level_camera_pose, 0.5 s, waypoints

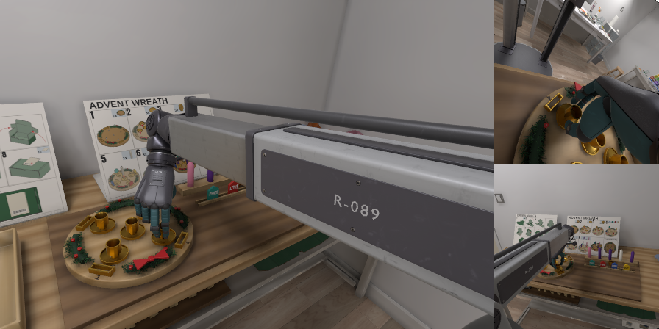R -152 422 518, -1 100 0, 5 0 -100, 34, tips 15 23 122, 24 72 123, 6 72 123, -8 31 78, -18 32 70. Base. Camera 493, 4 43 90, 100 -10 0
R462605380499600500505500400034t500500500i500500500m500500500r500500500l500500500 B500500500

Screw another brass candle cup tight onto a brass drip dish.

R462605379499600500494500400021t500508500i500493500m500495500
